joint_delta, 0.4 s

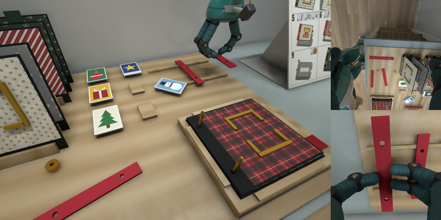R joints 63 57 -51 79 75 -89 -58, 528 -319 66, 0 -1 -100, 0 100 -1, 14, tips 0 -18 129, 12 13 131, -12 14 130. L joints 107 106 -68 125 -59 102 47, 289 342 354, 1 0 -100, 100 0 1, 126, tips 0 75 145, 12 -74 147, -12 -74 147. Torso joints 483. Base. Head -22 42. Camera 186 -31 245, 69 -28 -67, -37 -93 0

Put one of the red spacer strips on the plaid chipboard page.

R475547504725520470675486t500504498i500497499m500498499 L501501501500500501500500 B500500500 E500500
